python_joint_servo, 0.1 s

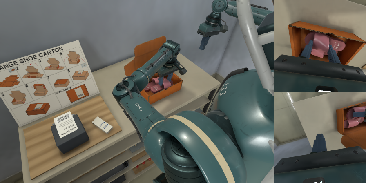R joints 86 58 -77 92 97 -94 35, 486 -300 196, 0 18 -98, 1 98 18, 0. L joints 72 1 -78 75 65 -94 70, 478 -63 80, 9 0 -100, 1 100 0, 45. Torso joints 361. Base. Camera -15 362 696, 60 -31 -73, -50 -86 -4
right.servo_j([1.503, 1.020, -1.337, 1.607, 1.695, -1.649, 0.607])
right.gripper.move(0.000)
left.servo_j([1.254, 0.013, -1.363, 1.308, 1.127, -1.648, 1.224])
left.gripper.move(0.045)
torso.move(0.361)
base.move(0.000, 0.000, 0.000)

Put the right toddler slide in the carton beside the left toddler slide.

left.servo_j([1.221, 0.011, -1.394, 1.282, 1.104, -1.600, 1.215])
left.gripper.move(0.043)
